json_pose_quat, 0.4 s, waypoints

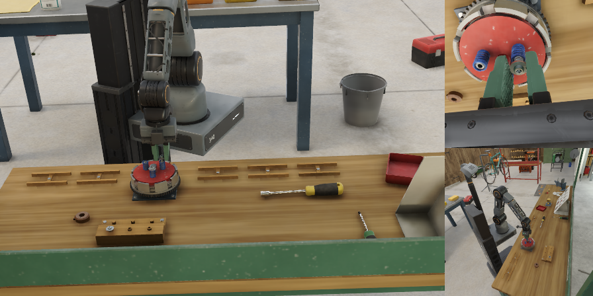R 161 -305 906, 0 -1 -100, 89 46 0, 19. Base. Camera 1025 -1490 1740, -43 76 -49, 88 47 -4
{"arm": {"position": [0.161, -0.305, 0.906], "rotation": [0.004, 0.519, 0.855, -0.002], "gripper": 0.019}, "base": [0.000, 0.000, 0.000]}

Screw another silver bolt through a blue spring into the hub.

{"arm": {"position": [0.161, -0.305, 0.897], "gripper": 0.000}}
